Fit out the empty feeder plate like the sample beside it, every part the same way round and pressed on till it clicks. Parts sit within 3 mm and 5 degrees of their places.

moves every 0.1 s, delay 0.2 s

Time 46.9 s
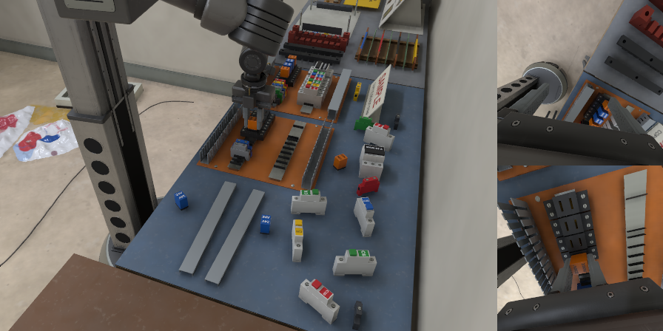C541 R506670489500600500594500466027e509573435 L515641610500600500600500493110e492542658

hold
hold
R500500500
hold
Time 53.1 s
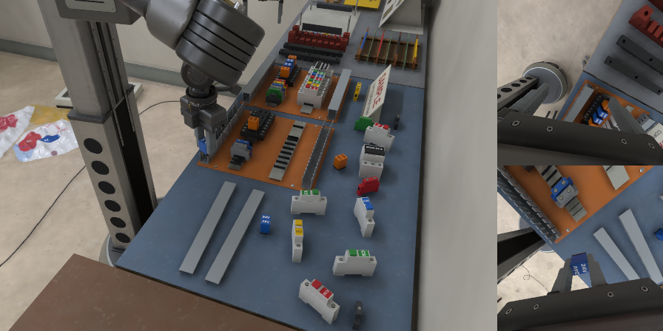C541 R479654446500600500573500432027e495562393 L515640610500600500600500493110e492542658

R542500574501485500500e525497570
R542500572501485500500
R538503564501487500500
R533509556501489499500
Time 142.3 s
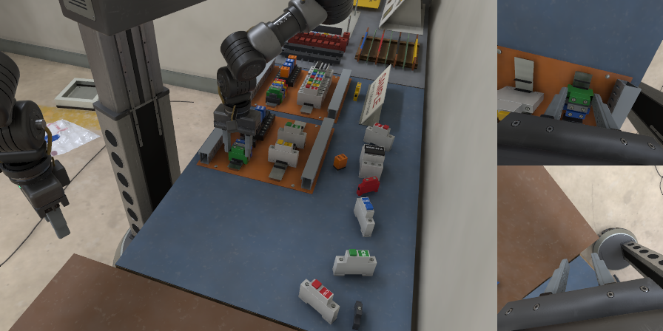C541 R418640369500600500432500573042e365544359 L496671460500600500406500534046e547573477

L507466506500497500505
L515473513501494500500
L524486522501490500500
L536496532500484500500e535494534
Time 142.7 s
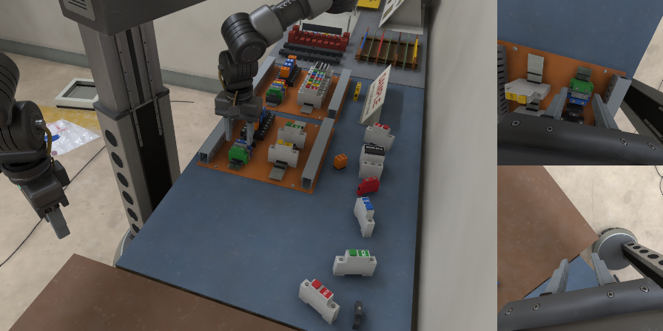C541 R418640369500600500432500573042e365544359 L498660462500600499405500532048e550566476

L546499540500479500500e544494548
L556501548500475500500e549494564
L561501553500473500500e549494579
L565501557500472500500e546490592
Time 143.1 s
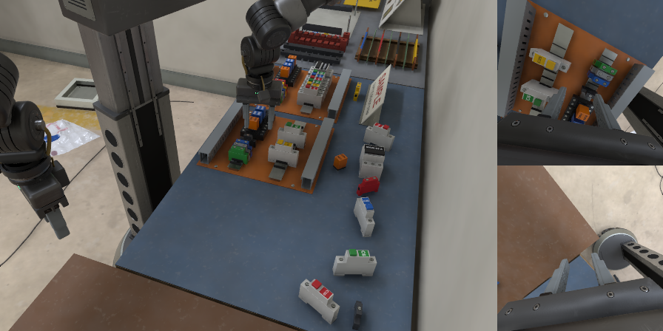C541 R418640369500600500432500573042e365544359 L512658474500600500400500509051e562563488

L565500558500471500500
L566500557500471500500
L565500557500471500500
L565500557500472500500e503482597
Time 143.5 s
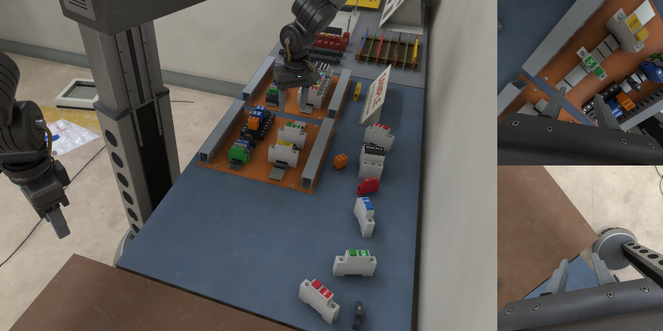C541 R418640369500600500432500573042e365544359 L537658497500600500404500471051e579559523

L565500557500472500500
L566500557500471500500
L564503556500471500500
L560506552500473500500e484494549
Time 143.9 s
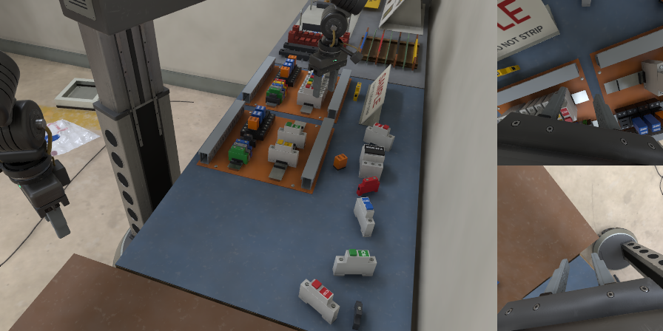C541 R418640369500600500432500573042e365544359 L563659519500600500423500437051e581553562

L555510547501476499500e487499534
L546512539501480499500e490505522
L535511531500484499500
L523507520500490500500
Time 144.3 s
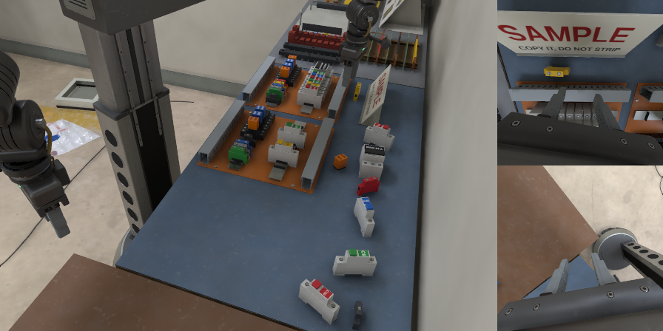C541 R418640370500600500432500573042e365544359 L586661540500600500450500414051e575551583

L513504511500494500500
L506502505
L503501503
hold
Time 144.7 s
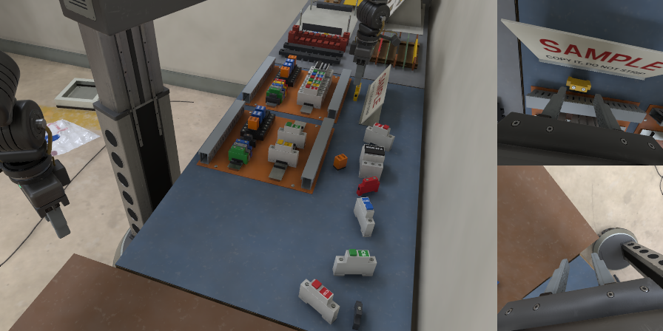C541 R418640370500600500432500573042e365544359 L594664547499600500462499408051e573552587

hold
L500501500
L500507500
L501515501500499499500
L501519501
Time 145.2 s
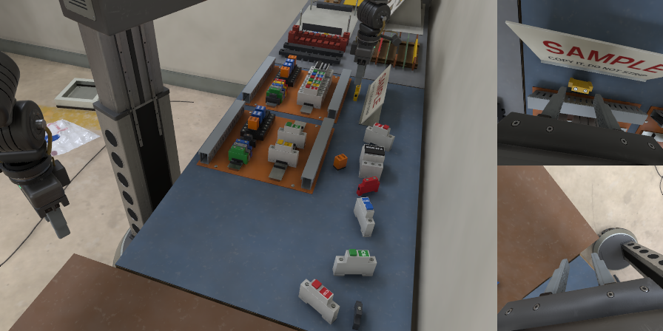C541 R418640369500600500432500573042e365544359 L595664548500600500462500408051e573553587

L501518501500500500471
L500512500
L500505500500500500500
hold
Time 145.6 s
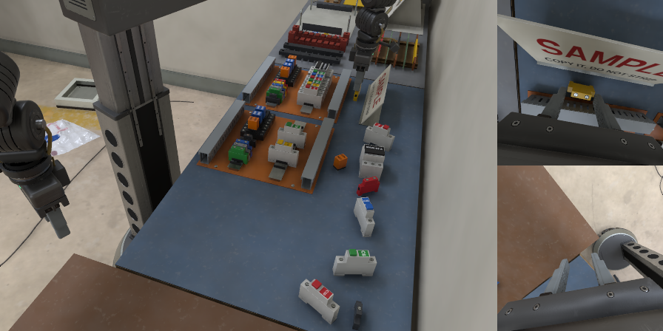C541 R418640369500600500432500573042e365544359 L595671548500600500463500407051e573556585

hold
hold
L500497500
L499486499
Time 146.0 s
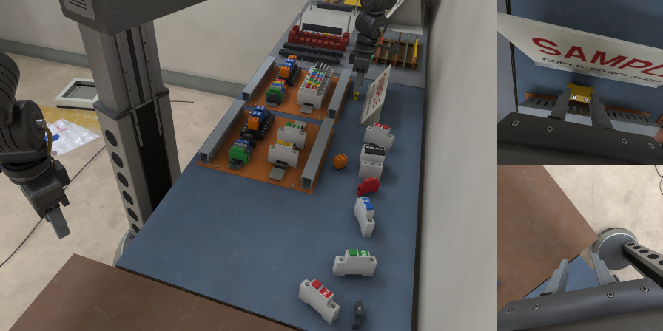C541 R418640369500600500432500573042e365544359 L595672548500600500463500407034e574557584

L496472497500502500500
L489456491500505500500
L480449485500509500500e497477511
L468458475500515500500e501481501
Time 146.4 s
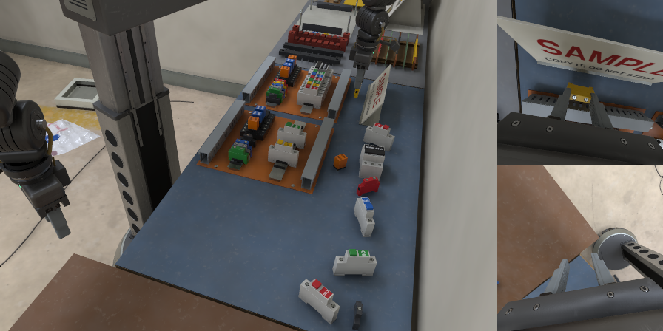C541 R418640369500600500432500573042e365544359 L595667547500600500462500408034e573554586

L458475467501520500500
L447491458501525501500
L440497452500528501500
L434500448500530501500e520510441
